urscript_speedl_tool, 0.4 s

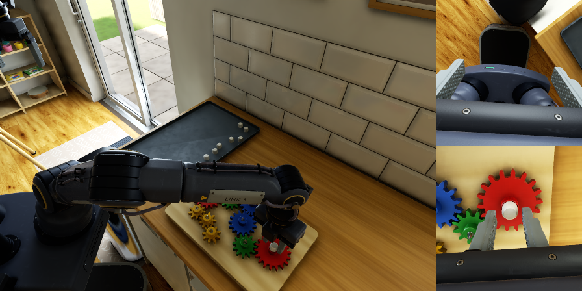R 130 642 333, 0 100 -1, 71 -1 -70, 32. L -600 340 754, 0 100 0, 100 0 1, 110. Base. Camera 1627, -1 67 74, 100 2 0

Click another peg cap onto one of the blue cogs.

speedl(in_tool([-0.013, -0.165, -0.046, 0.00, 0.00, 0.00]), a=5) # right
rq_move(181) # right
speedl(in_tool([0.000, 0.000, 0.000, 0.00, 0.00, 0.00]), a=5) # left
rq_move(0) # left
set_base([0.000, 0.000, 0.000])
